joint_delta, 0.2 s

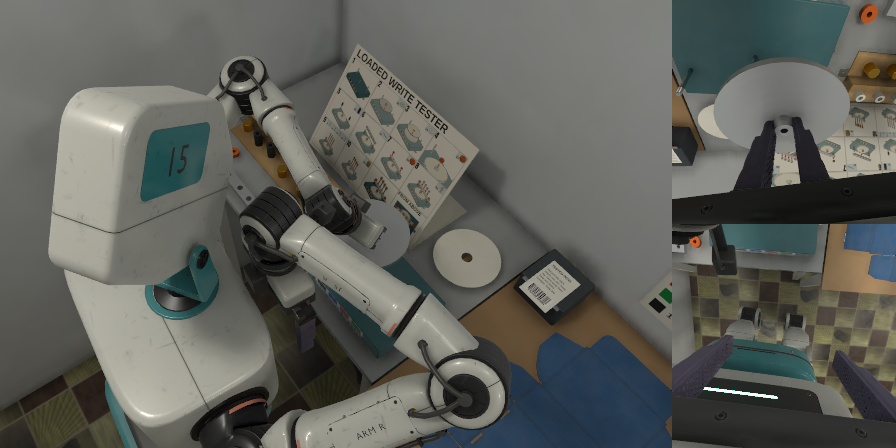R joints 124 20 -68 123 -45 97 -68, 196 -51 1158, 0 0 -100, 0 -100 0, 128. L joints 104 20 -94 117 -107 99 114, 458 77 1021, 50 18 -85, -33 94 1, 22. Torso joints 369. Base. Camera 41 -422 1997, 31 46 -83, 85 -53 2

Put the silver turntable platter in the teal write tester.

R500500500501500499501500 L458445466478454485544478
